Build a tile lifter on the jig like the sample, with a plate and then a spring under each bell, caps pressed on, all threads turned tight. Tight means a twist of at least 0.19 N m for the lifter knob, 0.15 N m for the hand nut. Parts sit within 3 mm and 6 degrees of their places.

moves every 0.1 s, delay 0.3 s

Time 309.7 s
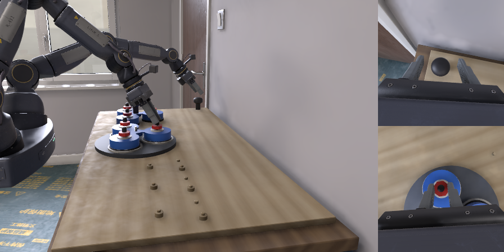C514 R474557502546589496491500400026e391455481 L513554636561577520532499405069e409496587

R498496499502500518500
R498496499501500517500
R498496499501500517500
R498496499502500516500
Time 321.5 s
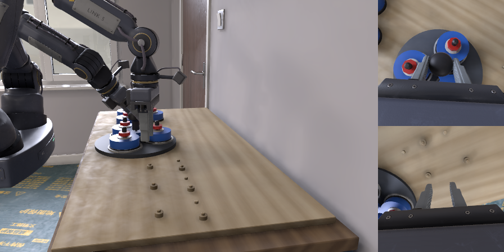C514 R474551437500600500491500400035e407452437 L458553500551576539561500420058e361467480

L498500501495500506500
L498501500491500512500
L498501500489500515500
L498500500488500515500
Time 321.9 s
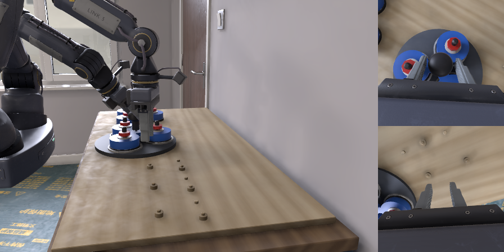C514 R474551437500600500491500400035e407452437 L458553500548579537561500420057e363465482

L497500500488500514500
L497500499489500515500
L497499499489500515500
L497499499488500515500
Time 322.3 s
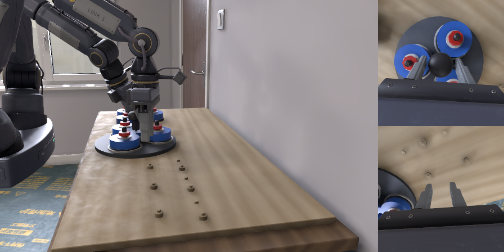C514 R474551438500600500491500400035e407451437 L457554500529593522561500420057e374457498

L497499500488500515500
L497499500489496514500
L498499500492479508500
L498499500497460502500
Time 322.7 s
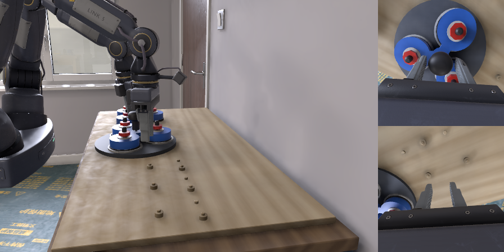C514 R474551438500600500491500400035e407451437 L456553499505600504561500421057e385456510

L498499500500450500500
L498500500500449500500e495508478
L499500501500448500500
L499499501500448500500
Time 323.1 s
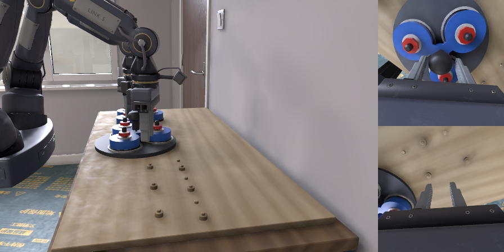C514 R474551437500600500491500400035e407451437 L456553499500600500591500459058e387458508

L499499501500450500500
L499499501500448500500
L499500501501449500500
L499500500501449500500
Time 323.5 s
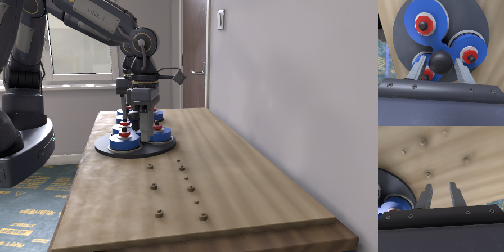C514 R474551437500600500491500400035e407452437 L456553499500600500594501534058e385462500

L499499500500448499500e496513480
L499499501500452499500
L499500501500470500500
L499500501500489500500
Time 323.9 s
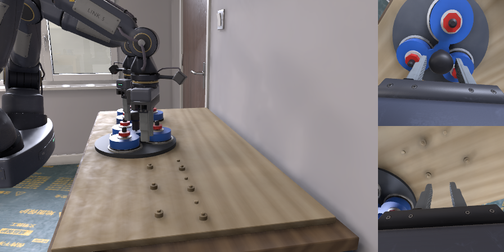C514 R474551437500600500491500400035e407452437 L456553499500600500544500590058e383467492

hold
L498499501500500500460
L498499501500500500460
L499499501500500500460
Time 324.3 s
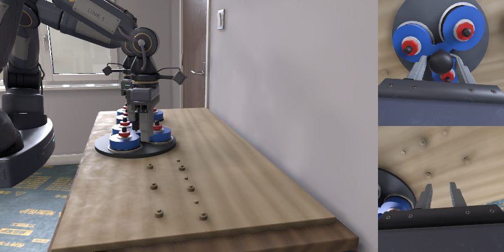C514 R474551438500600500491500400035e407452437 L456553499500600500518500598057e383468489

hold
L499499501500501500490
L499499501500501500490
L499499501500504500490
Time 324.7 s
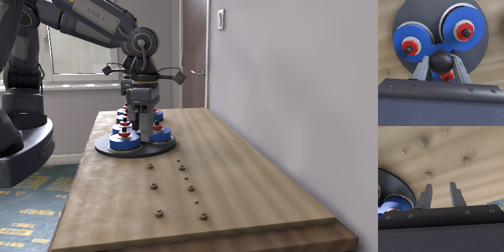C514 R474551437500600500491500400035e407452437 L456553499500600500518500598047e383468489

L499499501500523500500
L499500501500544500500
L499500501499555500500
L499500501499555500500e504490518
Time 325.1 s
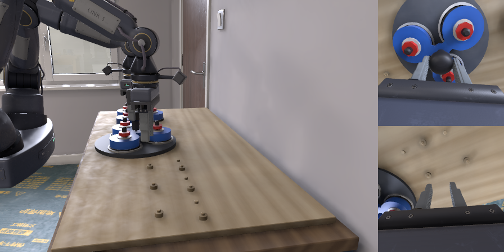C514 R474551437500600500491500400035e407452437 L456553499500600500532500595047e383467490

L499500501500556500500
L499500501500555500500
L499500501499556500500
L499500501499557500500
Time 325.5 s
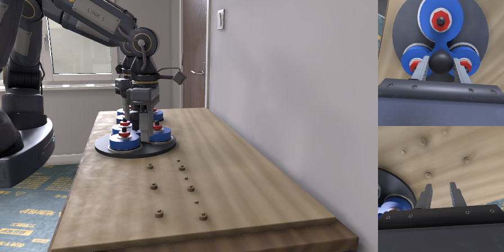C514 R474551437500600500491500400035e407452437 L456553499500600500591500541047e384463498

L499500501500557500500
L499500501500556500500
L499500501500556500500
L499500501500556500500e507497517
